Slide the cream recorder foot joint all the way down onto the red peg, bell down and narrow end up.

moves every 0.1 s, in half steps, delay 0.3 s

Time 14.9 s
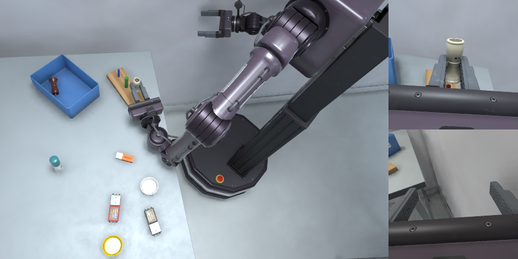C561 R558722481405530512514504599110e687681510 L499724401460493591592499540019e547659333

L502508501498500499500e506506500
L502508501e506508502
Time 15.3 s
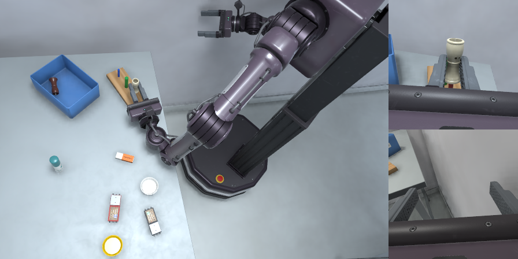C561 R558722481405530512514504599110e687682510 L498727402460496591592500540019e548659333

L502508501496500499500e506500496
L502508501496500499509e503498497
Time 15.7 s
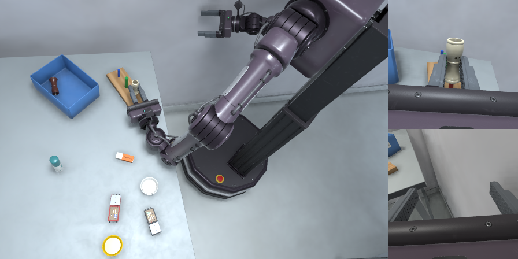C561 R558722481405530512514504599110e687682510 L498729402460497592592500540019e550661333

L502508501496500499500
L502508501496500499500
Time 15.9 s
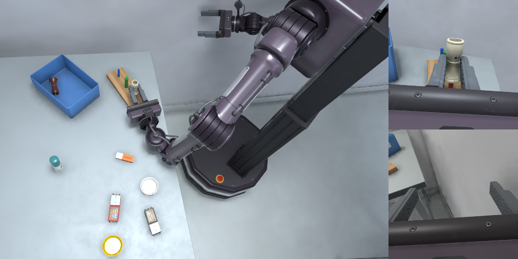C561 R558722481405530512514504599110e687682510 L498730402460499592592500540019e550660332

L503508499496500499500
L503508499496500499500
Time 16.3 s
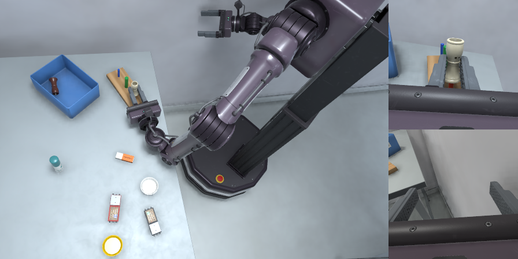C561 R558722481405530512514504599110e687681510 L498733402460502592592500540019e550660332

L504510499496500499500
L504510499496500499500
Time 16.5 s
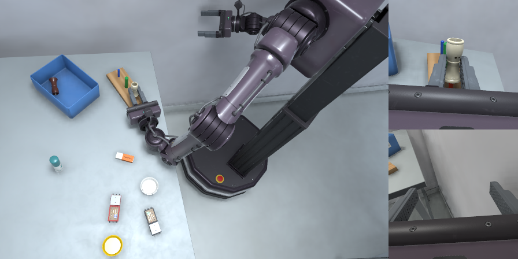C561 R558722481405530512514504599110e687681510 L498734402460503592592500540019e550660332

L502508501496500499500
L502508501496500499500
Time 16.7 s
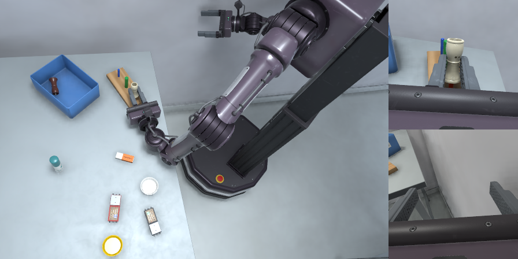C561 R558722481405530512514504599110e687681510 L498735402460505592592500540019e550660332

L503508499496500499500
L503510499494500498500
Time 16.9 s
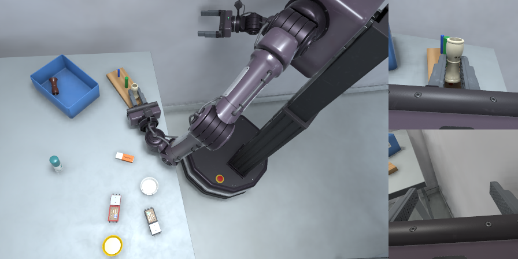C561 R558722481405530512514504599110e687681510 L498736401460506591592500540019e550661332

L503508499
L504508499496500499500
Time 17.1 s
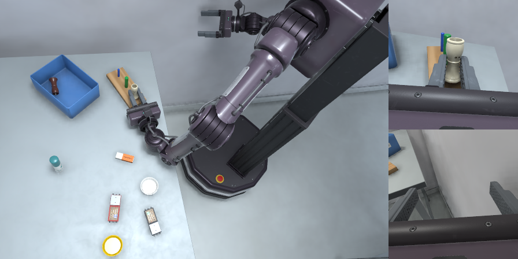C561 R558722481405530512514504599110e687681510 L498737402460508591592500540019e550661332

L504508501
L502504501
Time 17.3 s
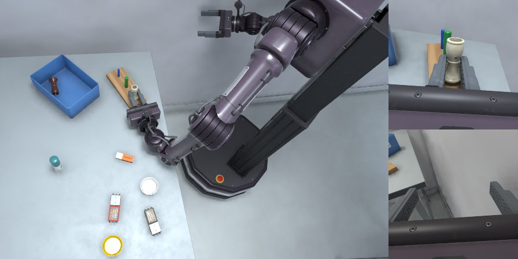C561 R558722481405530512514504599110e687681510 L498739401460510591592500540019e550660332

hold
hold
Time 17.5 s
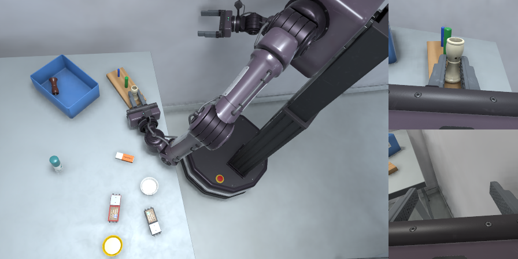C561 R558722481405530512514504599110e687681510 L498740401460511591592500540019e550660332

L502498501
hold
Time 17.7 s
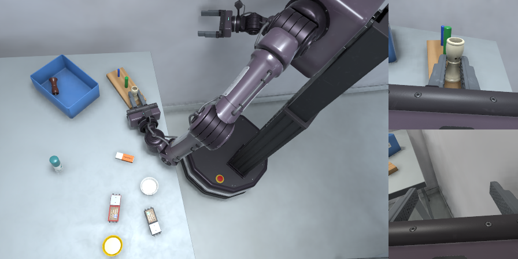C561 R558721481405530512514504599110e687681510 L498740401460511591592500540019e550661333

hold
hold
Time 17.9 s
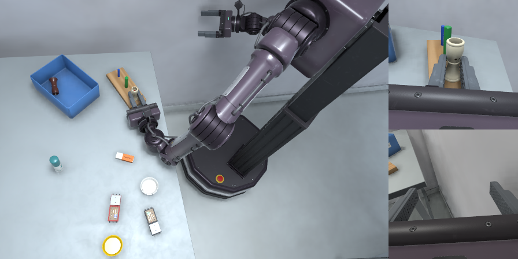C561 R558722481405530512514504599110e687682510 L498740401460511591592500540019e550661333

hold
L502498501500500500525
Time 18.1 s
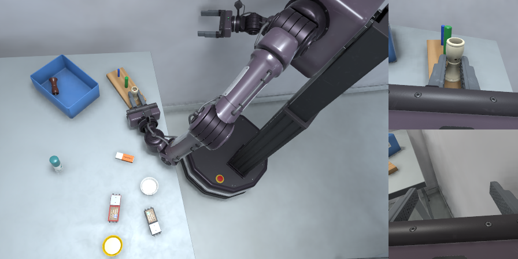C561 R558722481405530512514504599110e687682510 L498740401460512591592500540019e549660333

hold
hold
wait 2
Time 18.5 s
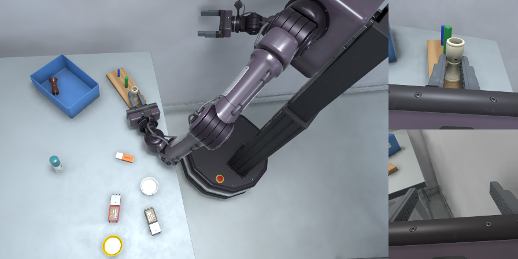C561 R558722481405530512514504599110e687681510 L498740401460512591592500540019e549660333

hold
L506494494496500499500
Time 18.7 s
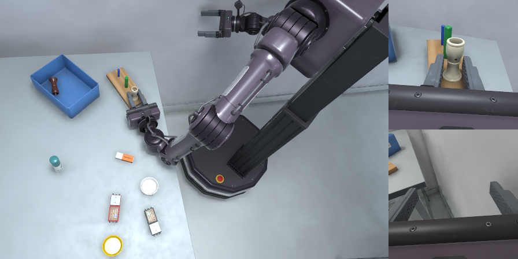C561 R558722481405530512514504599110e687681510 L498740401460512591592500540035e549660333

L513486481489500494500
L517474468480500491500
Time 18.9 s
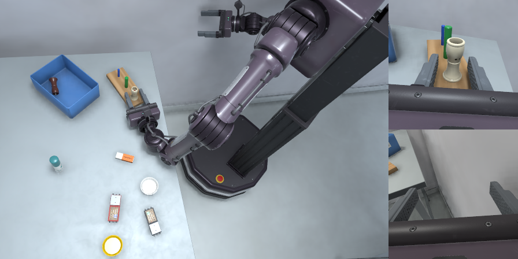C561 R558722481405530512514504599110e687681510 L498740401460512591592500540044e549660333

L521458458472500488500
L522448455467500485500
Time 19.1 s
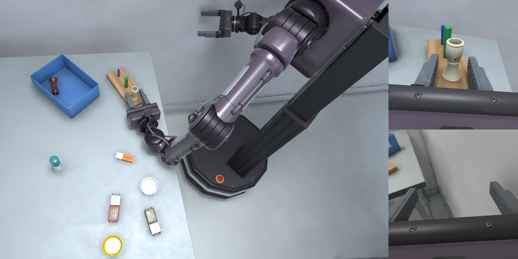C561 R558722481405530512514504599110e687681510 L499739400460514591592500540044e549659332

L524444455465500484500
L522446461470500488500
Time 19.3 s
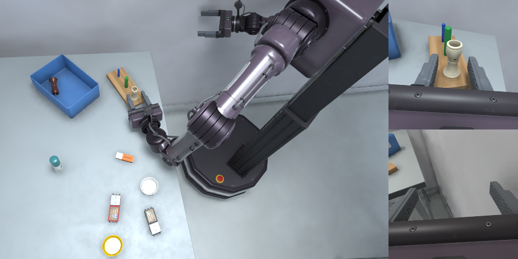C561 R558722481405530512514504599110e687681510 L501736396461524589592500540044e546650329

L519458470476502490500
L513474479485502493500
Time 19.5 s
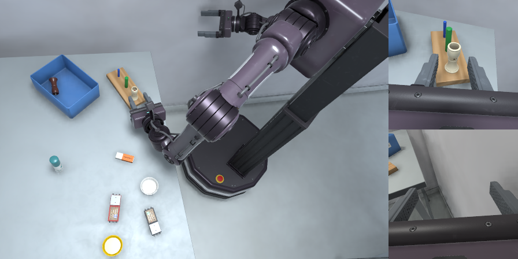C561 R558722481405530512514504599110e687681510 L503730391462538585591500541044e543634327

L505488491
L503496499
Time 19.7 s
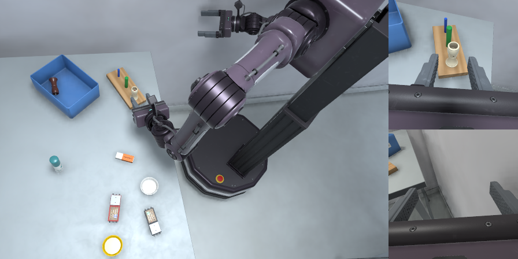C561 R558722481405530512514504599110e687681510 L505725387464548580591500541044e541620327

L502498501500500500500
hold
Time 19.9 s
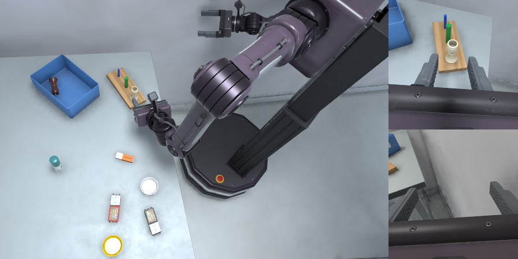C561 R558722481405530512514504599110e687681510 L506723385466553578591500540044e540612329

hold
hold
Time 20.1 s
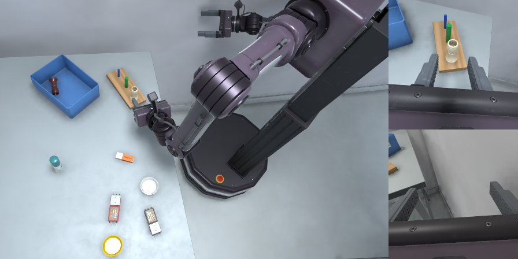C561 R558722481405530512514504599110e687682510 L506723385466552578592500540044e540612329

hold
L498498499
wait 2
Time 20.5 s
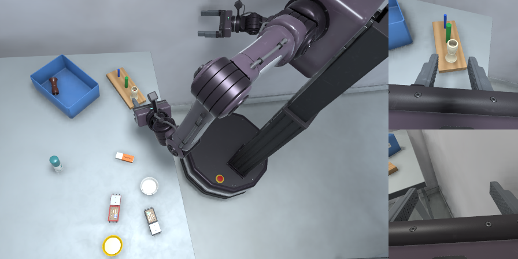C561 R558722481405530512514504599110e687681510 L506723385466553578592500540044e540611329

hold
hold
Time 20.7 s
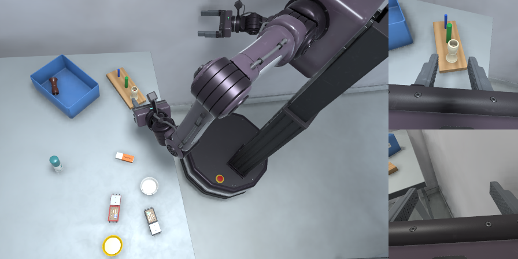C561 R558722481405530512514504599110e687681510 L505723385466553578592500540044e540612329

hold
hold
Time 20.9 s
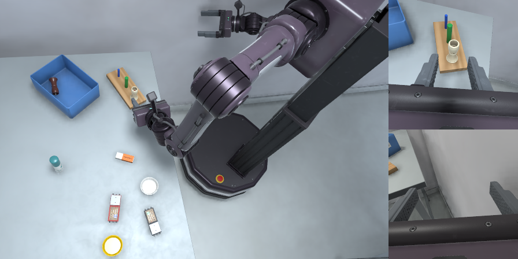C561 R558722481405530512514504599110e687681510 L505723385466553578592500540044e540612329

hold
hold
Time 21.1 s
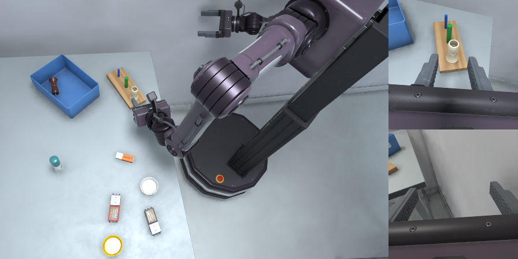C561 R558722481405530512514504599110e687681510 L505723385466553578592500540044e540612329

hold
hold
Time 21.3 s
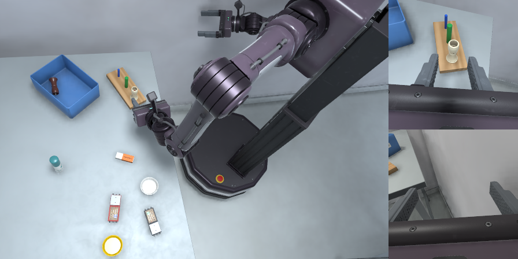C561 R558722481405530512514504599110e687681510 L505723385466553578592500540044e540612329

hold
hold
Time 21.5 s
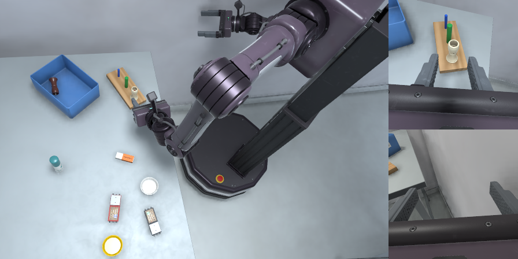C561 R558722481405530512514504599110e687681510 L505723385466553578592500540044e540612329

done
